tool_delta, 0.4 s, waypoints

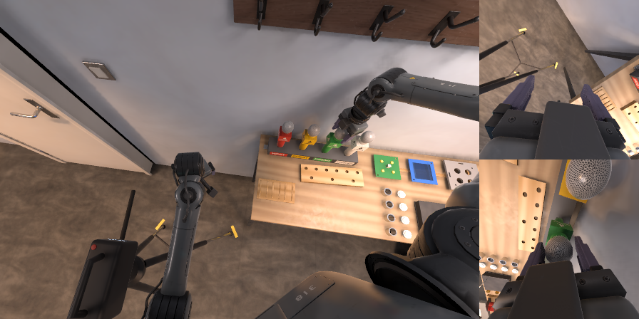R 421 744 405, 0 100 0, -33 0 94, 60. L -150 726 206, -6 99 10, 85 0 53, 94. Base. Camera 966, 0 93 36, 100 0 0

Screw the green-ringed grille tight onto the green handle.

R500500500500500475483 L500500500 B500500500
